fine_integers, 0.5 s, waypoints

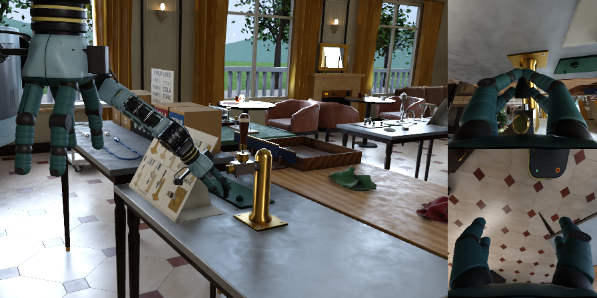R 372 -300 420, 0 0 -100, 0 100 0, 112, tips 19 -66 131, 19 66 131, -19 66 131, -19 -66 131. L 526 486 132, 63 25 -74, -37 93 0, 0, tips 19 6 130, 19 -7 130, -19 -18 131, -19 18 131. Base. Camera 582 -811 544, -4 98 -22, 100 5 4
37201,-29983,41971,-10,-31397,8,11170,1858,-6586,13115,1857,6572,13120,-1857,6571,13121,-1857,-6570,13121,52607,48621,13174,-4505,23619,1782,0,1869,650,13017,1857,-677,13025,-1857,-1796,13122,-1857,1771,13115,0,0,0

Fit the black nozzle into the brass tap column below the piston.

37213,-29979,41965,-8,-31405,10,11170,1858,-6583,13116,1857,6567,13123,-1857,6567,13122,-1857,-6567,13123,54845,50022,13667,-4377,23409,2030,0,1869,519,12964,1857,-282,12888,-1857,-1113,12922,-1857,1086,12915,-3,-8,0
